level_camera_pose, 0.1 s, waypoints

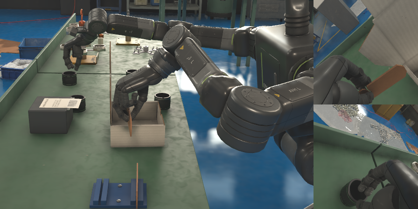R -308 472 1565, -5 100 4, -82 -7 56, 13, tips 15 33 125, 24 61 125, 7 61 125, -10 40 66, -21 39 59. L -57 416 969, -9 99 -4, 99 10 6, 0, tips 15 -40 124, 23 -54 125, 5 -53 125, -9 -41 57, -21 -41 52. Base. Camera 548, 1 37 93, 100 -3 0
R423618641495600504418493556013t500500500i500500500m500500500r500500500l500500500 L486604492491599496599510506000t500500500i500500500m500500500r500500500l500500500 B500500500

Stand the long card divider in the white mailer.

R423618641494600503417494555013m500499500 L487602506494600500600506504000t502485494i499508497m500508496 B500499500
